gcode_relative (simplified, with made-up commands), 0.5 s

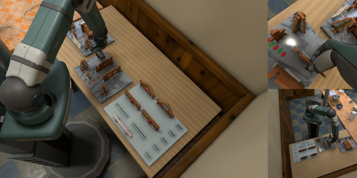R 268 407 63, 38 -47 -80, -51 62 -60, 0, tips 20 33 124, 19 50 107, 6 44 68. Base. Camera 340 -249 998, 10 45 -89, 100 -5 8

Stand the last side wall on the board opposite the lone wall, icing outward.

G91 G1 X0.0 Y0.0 Z0.0 A0.0 B0.0 C0.0 S4.6
M100 (thumb) -0.1 -6.0 0.0
